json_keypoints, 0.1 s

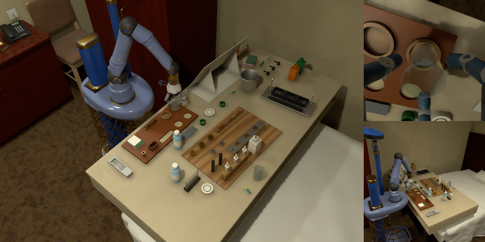R 331 187 954, -1 -1 -100, 19 98 -1, 63, tips 0 -40 146, 34 20 146, -34 20 147. Base. Camera 1356 -792 2332, -47 47 -74, 74 67 -5
{"arm": {"points": [331.6, 187.7, 1073.6, 322.6, 145.9, 953.9, 338.6, 227.7, 953.2], "thumb": [0.0, -39.9, 146.5], "index": [34.3, 19.9, 146.5], "middle": [-34.1, 20.0, 146.7]}, "base": [0.0, 0.0, 0.000]}

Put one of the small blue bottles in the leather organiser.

{"arm": {"points": [331.9, 186.8, 1085.4, 322.9, 145.1, 965.7, 339.0, 226.9, 965.0], "thumb": [0.0, -40.4, 146.4], "index": [34.2, 19.4, 146.4], "middle": [-34.9, 19.5, 146.6]}, "base": [-0.1, -0.2, 0.000]}
